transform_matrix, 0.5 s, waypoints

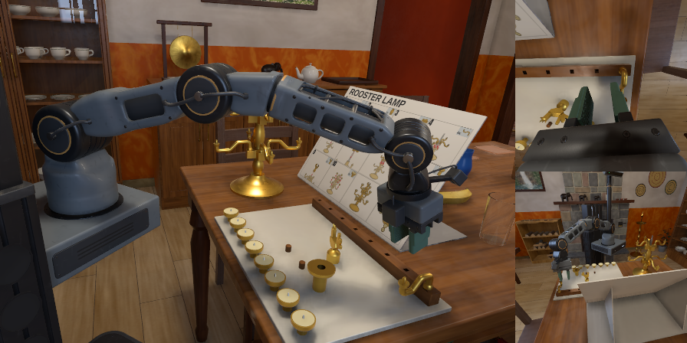R 244 -644 878, 23 -14 -96, -53 -85 0, 30. Base. Camera -406 -669 1211, 83 44 -35, 48 -88 4
matrix: 0.815 -0.533 0.228 0.244 -0.513 -0.846 -0.145 -0.644 0.270 0.001 -0.963 0.878; gripper: 0.030
base: 0.000 0.000 0.000

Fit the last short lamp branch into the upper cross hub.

matrix: 0.726 -0.653 0.215 0.213 -0.625 -0.758 -0.188 -0.674 0.286 0.002 -0.958 0.843
